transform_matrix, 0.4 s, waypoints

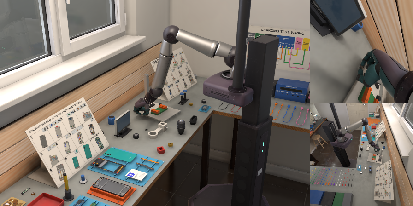R 562 202 32, 14 -32 -94, 92 40 0, 5, tips 17 32 107, 18 59 108, 6 44 67, -10 41 60, -22 40 54. Base. Camera -904 1639 1053, 62 -66 -42, -73 -68 -1
matrix: -0.374 0.917 0.138 0.562 0.861 0.399 -0.316 0.202 -0.345 0.001 -0.939 0.032; gripper: 0.005; thumb: 0.017 0.032 0.107; index: 0.018 0.059 0.108; middle: 0.006 0.044 0.067; ring: -0.010 0.041 0.060; little: -0.022 0.040 0.054
base: 0.000 0.000 0.000

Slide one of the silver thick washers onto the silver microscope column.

matrix: -0.525 0.828 0.196 0.629 0.778 0.561 -0.282 0.138 -0.344 0.004 -0.939 0.051; gripper: 0.000; thumb: 0.017 0.035 0.105; index: 0.019 0.056 0.107; middle: 0.006 0.044 0.066; ring: -0.010 0.041 0.059; little: -0.021 0.040 0.054
